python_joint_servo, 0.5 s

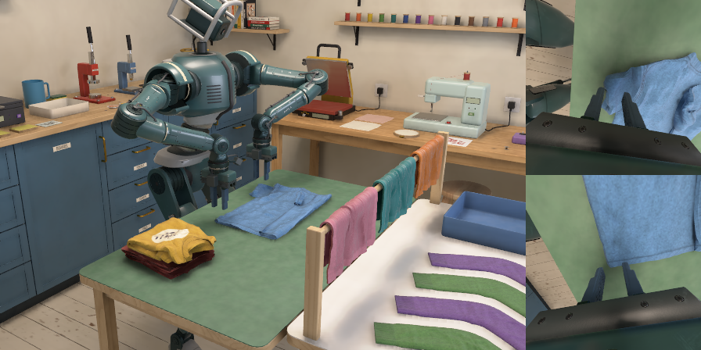R joints 76 70 -108 131 -115 71 -24, 301 -266 844, 1 0 -100, 100 1 1, 32. L joints 88 19 -120 127 68 -67 24, 260 52 844, 1 -1 -100, 100 2 1, 32. Torso joints 421. Base. Camera 1333 -1582 1534, -52 79 -33, 84 55 0
right.servo_j([1.329, 1.217, -1.883, 2.281, -2.013, 1.232, -0.425])
right.gripper.move(0.032)
left.servo_j([1.528, 0.330, -2.092, 2.216, 1.183, -1.175, 0.426])
left.gripper.move(0.032)
torso.move(0.421)
base.move(0.000, 0.000, 0.000)

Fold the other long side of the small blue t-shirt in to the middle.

right.servo_j([1.254, 1.188, -1.913, 2.243, -2.100, 1.172, -0.393])
left.servo_j([1.451, 0.321, -2.152, 2.201, 1.069, -1.158, 0.472])
